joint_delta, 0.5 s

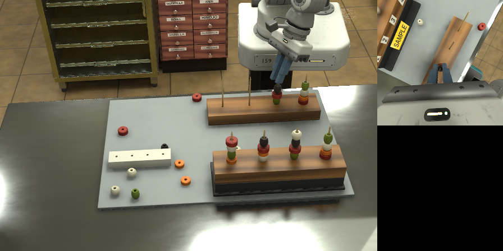R joints -7 4 140 -40 31 -86, 419 -31 1035, 22 -30 -93, -81 -59 0, 11. Torso joints 554. Camera 1651 -162 1930, -75 -7 -65, -6 100 -4

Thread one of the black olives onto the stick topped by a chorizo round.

R499525509455476551499
